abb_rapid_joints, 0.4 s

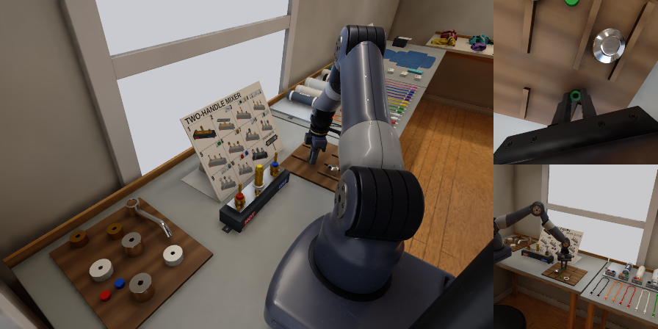R joints 60 69 64 0 47 -96, 338 -482 23, 0 0 -100, -58 82 0, 20. Torso joints 584. Base. Camera 56 388 655, 45 -65 -61, -81 -59 3
MoveAbsJ [60.1,69.1,63.7,0.3,47.1,-95.6], vmax, fine, tool0;
g_MoveTo 19.8;
Set_torso [584.4];
Set_base [0.0,0.0,0.0];

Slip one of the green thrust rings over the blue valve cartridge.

MoveAbsJ [59.5,65.0,65.9,-0.3,49.2,-93.6], vmax, fine, tool0;
g_MoveTo 9.4;
